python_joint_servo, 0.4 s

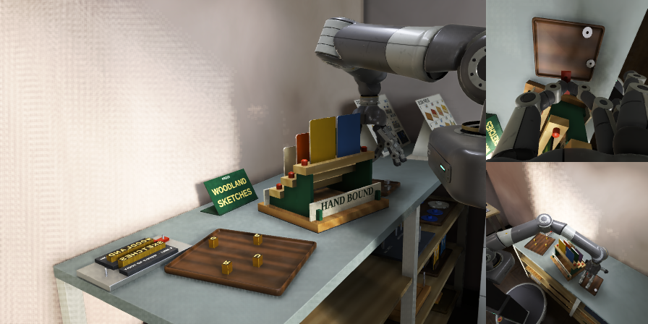R joints 39 78 -72 72 46 92 64, 260 -653 1001, 2 -1 -100, -95 32 -2, 0, tips 0 -11 176, 30 108 170, 0 9 178, -30 105 170. Torso joints 900. Base. Camera 293 763 1297, 27 -94 -21, -96 -26 -5
arm.servo_j([0.684, 1.361, -1.253, 1.250, 0.809, 1.598, 1.125])
arm.gripper.move(0.000)
arm.move_thumb(0.000, -0.011, 0.176)
arm.move_index(0.030, 0.108, 0.170)
arm.move_middle(0.000, 0.009, 0.178)
arm.move_ring(-0.030, 0.105, 0.170)
torso.move(0.900)
base.move(0.000, 0.000, 0.000)

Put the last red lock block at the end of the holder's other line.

arm.servo_j([0.615, 1.217, -1.249, 1.160, 0.610, 1.729, 0.930])
arm.move_thumb(0.000, -0.001, 0.171)
arm.move_index(0.030, 0.102, 0.174)
arm.move_middle(0.000, -0.006, 0.171)
arm.move_ring(-0.030, 0.097, 0.175)
torso.move(0.899)
